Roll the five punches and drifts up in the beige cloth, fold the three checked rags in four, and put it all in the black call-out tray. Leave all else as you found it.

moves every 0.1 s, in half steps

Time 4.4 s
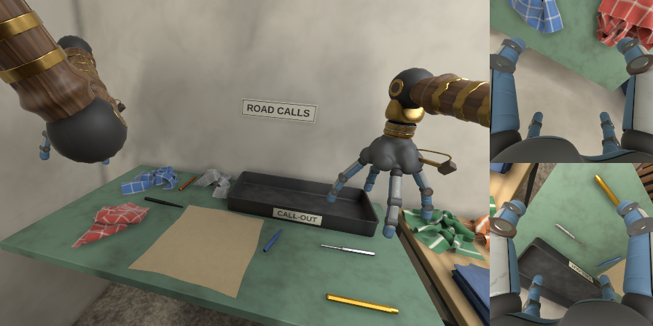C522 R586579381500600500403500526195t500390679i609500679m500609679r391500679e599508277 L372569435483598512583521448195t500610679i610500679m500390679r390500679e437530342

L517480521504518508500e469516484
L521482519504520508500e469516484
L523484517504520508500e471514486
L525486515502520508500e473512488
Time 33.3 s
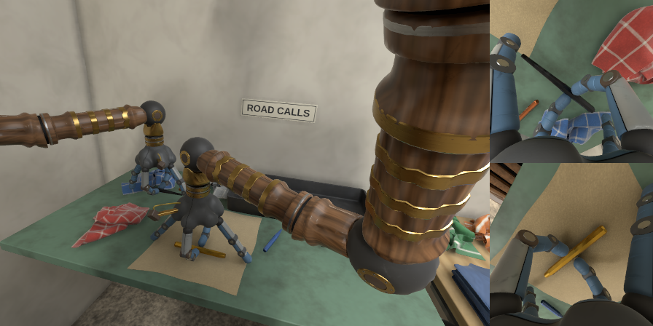C522 R473623382500600500526500597020t500480662i638500665m500520662r360500663e552560314 L426612443500600500470500404009t500514663i617500677m500485662r384500677e354541367

Ri508500493m500502501
hold
hold
R502486498i502500498r499500499 L500490498
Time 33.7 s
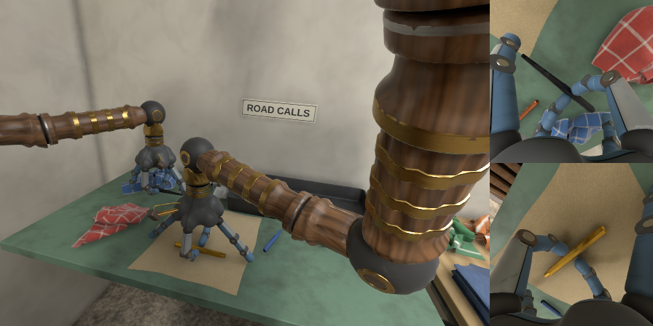C522 R473623382500600500526500597023t500478663i644500659m500521663r355500658e552560314 L426612443500600500470500404009t500514663i617500677m500485662r384500677e354541367

R502470498 L500480498e495490510
R506454498 L502470498e495486514
R514444497i503500497 L502466496
R534454498500498498500e526488507 L505472490
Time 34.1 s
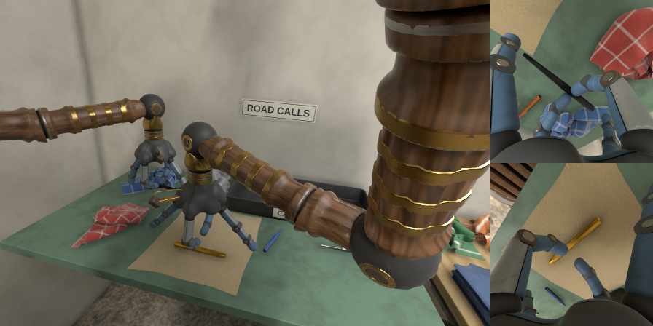C522 R475612382500600500525500597023t500478663i644500660m500521663r354500658e554559315 L426606443500600500470500405007t500513663i617500677m500486662r384500677e353540368

R554472497e538486496 L507484484
R564484498498498500500e543488484 L509490480
R566488498e541490482 L511492479
R566490498e541490482 L511494479
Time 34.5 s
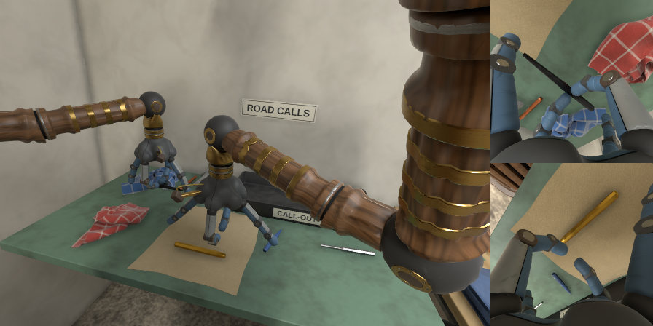C522 R489609382500600500524500597023t500478663i644500660m500521663r354500658e563556312 L428605439500600500470500404007t500513663i617500677m500486662r384500677e352540367

R564490498500498500500 L509494480
R564490498 L509496480
R566492498 L509496478
R566494498 L511494477
